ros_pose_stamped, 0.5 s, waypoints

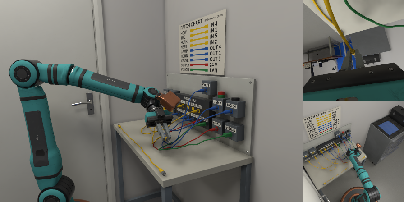R 470 -372 117, -13 -81 -57, 99 -16 0, 13. Camera 63 -1054 406, 45 88 -18, 89 -46 -3
pose: {position: {x: 0.4704, y: -0.3723, z: 0.1173}, orientation: {x: 0.675, y: 0.575, z: -0.350, w: 0.301}}
gripper: {position: 0.0127}

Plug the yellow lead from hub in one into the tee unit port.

pose: {position: {x: 0.5038, y: -0.2705, z: 0.2341}, orientation: {x: 0.594, y: 0.659, z: -0.310, w: 0.342}}
gripper: {position: 0.0000}
